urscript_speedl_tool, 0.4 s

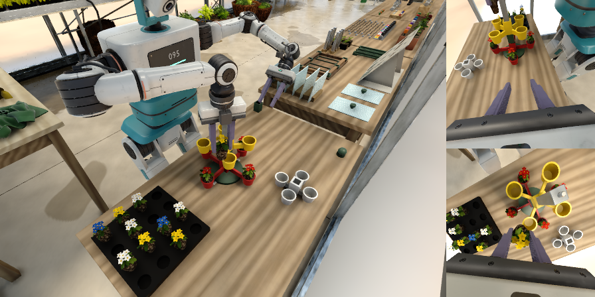R -4 499 530, -1 100 0, 96 1 28, 42. L 205 574 916, -45 71 -54, -77 0 64, 54. Base. Camera 749, 0 69 72, 100 0 0

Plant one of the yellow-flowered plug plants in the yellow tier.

speedl(in_tool([0.120, 0.199, -0.004, -0.01, 0.00, -0.49]), a=5) # right
rq_move(176) # right
speedl(in_tool([0.000, 0.000, 0.000, 0.00, 0.00, 0.00]), a=5) # left
rq_move(147) # left
set_base([0.000, 0.000, 0.000])
